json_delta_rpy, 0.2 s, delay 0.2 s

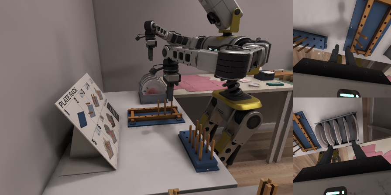R 381 -330 282, 0 0 -100, -9 -100 0, 58. L 388 130 159, 1 0 -100, -8 -100 0, 21. Base. Camera 627 855 447, -16 -92 -35, -98 19 -3

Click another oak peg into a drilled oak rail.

{"left": {"position": {"x": -19.8, "y": 41.4, "z": 0.4}}}
